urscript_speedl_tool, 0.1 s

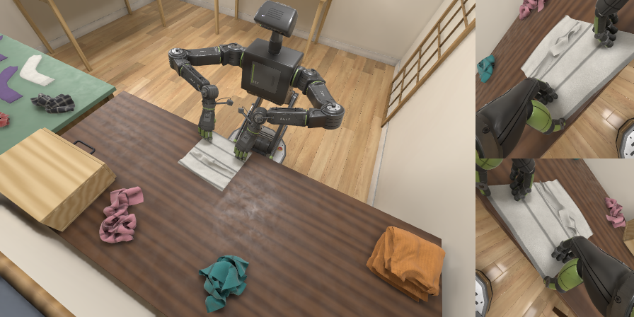R -97 864 745, 3 98 18, -18 18 -97, 45, tips 15 17 124, 21 76 125, 4 77 125, -13 78 122, -28 80 109. L 71 865 632, 13 98 12, 69 -18 70, 46, tips 15 -16 125, 21 -77 125, 4 -77 125, -12 -77 122, -28 -79 109. Base. Camera 886, 4 83 56, 100 -5 0

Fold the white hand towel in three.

speedl(in_tool([0.001, 0.003, 0.011, 0.00, 0.00, 0.00]), a=5) # right
rq_move(137) # right
set_thumb([0.000, 0.000, 0.000]) # right
set_index([0.000, 0.000, 0.000]) # right
set_middle([0.000, 0.000, 0.000]) # right
set_ring([0.000, 0.000, 0.000]) # right
set_little([0.000, 0.000, 0.000]) # right
speedl(in_tool([-0.002, -0.003, 0.011, 0.00, 0.00, 0.00]), a=5) # left
rq_move(134) # left
set_thumb([0.000, 0.000, 0.000]) # left
set_index([0.000, 0.000, 0.000]) # left
set_middle([0.000, 0.000, 0.000]) # left
set_ring([0.000, 0.000, 0.000]) # left
set_little([0.000, 0.000, 0.000]) # left
set_base([0.000, 0.000, 0.00])
